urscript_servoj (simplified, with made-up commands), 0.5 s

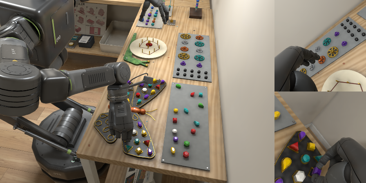R joints 119 53 -127 119 -116 92 -45, 454 -334 814, 0 0 -100, 36 -93 0, 3, tips 15 34 124, 16 60 125, 7 44 66, -10 41 59, -21 41 54. L joints 84 60 -53 130 66 -97 60, 449 231 961, 0 0 -100, -100 0 0, 96, tips 15 12 123, 21 -106 124, 4 -106 125, -13 -107 122, -28 -104 102. Torso joints 193. Base. Camera 583 -776 1467, -15 71 -69, 98 20 0
right: servoj([2.0843, 0.9305, -2.2180, 2.0781, -2.0203, 1.6133, -0.7775])
right: rq_move(247)
right: set_thumb([0.015, 0.034, 0.124])
right: set_index([0.016, 0.060, 0.125])
right: set_middle([0.007, 0.044, 0.066])
right: set_ring([-0.010, 0.041, 0.059])
right: set_little([-0.021, 0.041, 0.054])
left: servoj([1.4692, 1.0411, -0.9252, 2.2608, 1.1495, -1.6983, 1.0510])
left: rq_move(0)
left: set_thumb([0.015, 0.012, 0.123])
left: set_index([0.021, -0.106, 0.124])
left: set_middle([0.004, -0.106, 0.125])
left: set_ring([-0.013, -0.107, 0.122])
left: set_little([-0.028, -0.104, 0.102])
set_torso([0.193])
set_base([0.000, 0.000, 0.0000])

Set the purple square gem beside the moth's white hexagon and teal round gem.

right: servoj([2.0711, 0.9114, -2.2103, 2.0596, -2.0012, 1.6247, -0.7457])
right: rq_move(255)
right: set_thumb([0.016, 0.040, 0.122])
right: set_index([0.017, 0.054, 0.123])
right: set_middle([0.006, 0.044, 0.066])
set_base([0.000, 0.000, 0.0004])
